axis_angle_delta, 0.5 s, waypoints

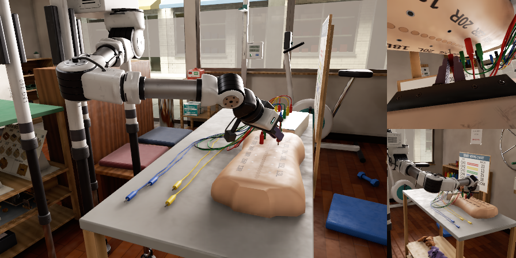R 774 -85 877, 44 63 -64, -81 58 1, 11. Base. Camera 847 -860 1130, -37 88 -30, 92 38 -3

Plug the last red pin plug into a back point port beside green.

position: -0.1 0.0 -2.0; gripper: 0.0
base: 0.0 0.0 0.0
